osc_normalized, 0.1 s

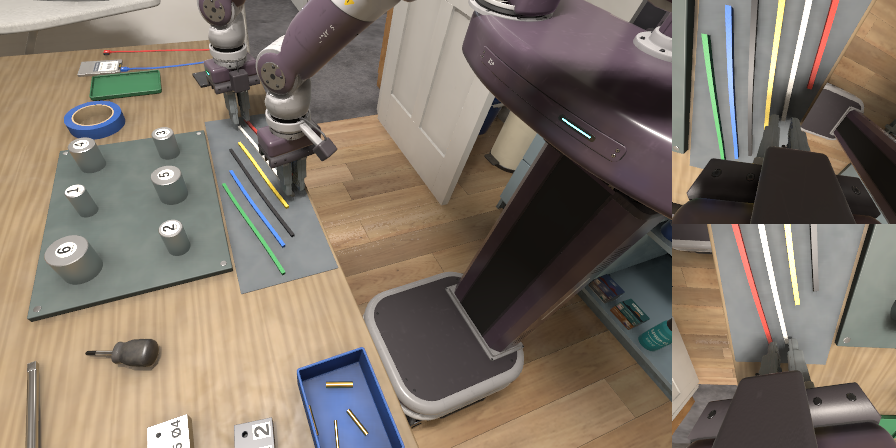R 484 -420 857, 0 0 -100, 98 22 0, 15. L 433 -177 854, -1 1 -100, -98 -20 1, 16. Base. Camera 555 296 1317, -27 -59 -76, -93 35 6

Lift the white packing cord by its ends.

[0.012, -0.003, -0.026, 0.000, 0.000, 0.014, 0.68, 0.001, 0.003, -0.024, 0.000, 0.000, 0.000, 0.66, 0.000, 0.000, 0.000]
